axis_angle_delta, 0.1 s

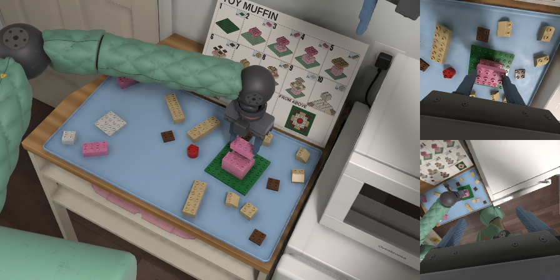R 519 -429 581, 0 0 -100, -48 -88 0, 110. L 653 -225 93, 0 0 -100, -43 -90 0, 57. Camera -105 -216 1079, 60 6 -79, 17 -98 5

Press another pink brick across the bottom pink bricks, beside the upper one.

right position: 0.0 0.0 0.0
left position: 0.0 -0.1 0.0; rotation: -0.96 -0.08 0.27 0.1; gripper: 4.5
